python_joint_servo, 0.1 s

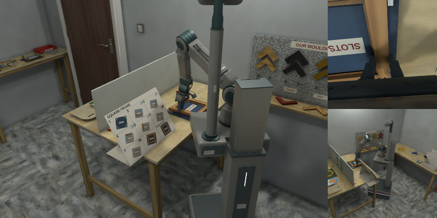R joints -49 50 -26 115 73 28 94, 467 245 44, 5 17 -98, -77 63 7, 27. Torso joints 601. Base. Camera -1146 407 972, 87 -3 -50, -5 -100 -4
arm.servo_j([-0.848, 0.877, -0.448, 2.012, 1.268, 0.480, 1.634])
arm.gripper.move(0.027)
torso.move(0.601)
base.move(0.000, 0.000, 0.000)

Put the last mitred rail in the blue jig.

arm.servo_j([-0.850, 0.906, -0.451, 2.001, 1.300, 0.481, 1.611])
arm.gripper.move(0.000)
base.move(0.000, 0.000, -0.001)
